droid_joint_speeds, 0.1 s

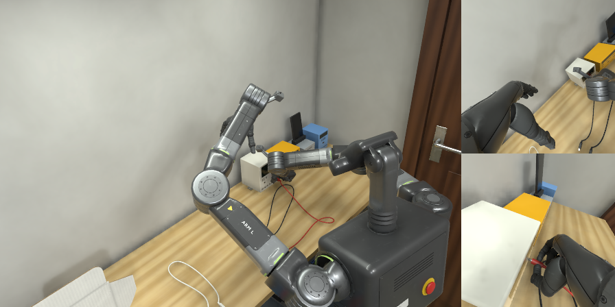R joints 97 19 -101 66 54 -88 138, 692 -196 31, 37 9 -93, 18 -98 -2, 1, tips 18 35 106, 18 57 108, 6 44 65, -10 42 58, -22 40 53. L joints 125 17 -76 74 78 -98 55, 558 50 364, 0 0 -100, -100 0 0, 96, tips 15 12 123, 21 -106 124, 4 -106 125, -13 -107 122, -28 -104 102. Torso joints 209. Base. Camera -398 660 1012, 74 -43 -52, -54 -84 -7

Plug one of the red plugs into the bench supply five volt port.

[0.01, -0.14, -0.04, -0.21, 0.00, -0.02, -0.20, 0.99, -0.003, 0.009, -0.007, -0.001, -0.008, -0.009, 0.000, 0.000, 0.000, 0.000, 0.000, 0.000, 0.000, 0.000, 0.000, 0.00, 0.00, 0.00, 0.00, 0.00, 0.00, -0.01, 0.00, 0.000, 0.000, 0.000, 0.000, 0.000, 0.000, 0.000, 0.000, 0.000, 0.000, 0.000, 0.000, 0.000, 0.000, 0.000, 0.000, 0.000, 0.000, 0.00]
